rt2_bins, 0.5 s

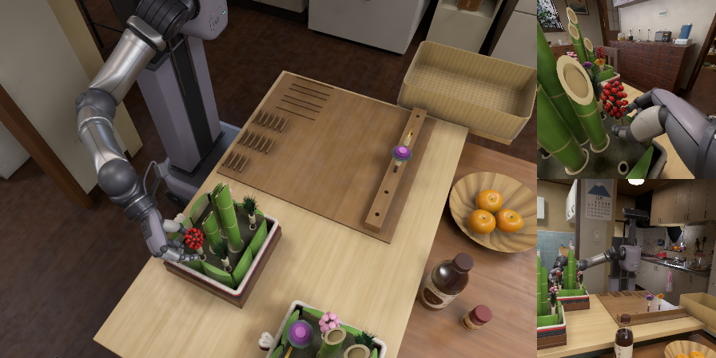R 424 -608 123, 70 32 -64, 42 -91 0, 11, tips 13 23 104, 13 56 105, 5 37 61, -8 34 55. Base. Camera 733 -823 851, -29 48 -83, 89 46 -4

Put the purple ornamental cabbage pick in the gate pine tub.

0 110 120 131 128 128 128 222 128 128 128 128 128 128 128 128 128 128 128 128 128 128 128
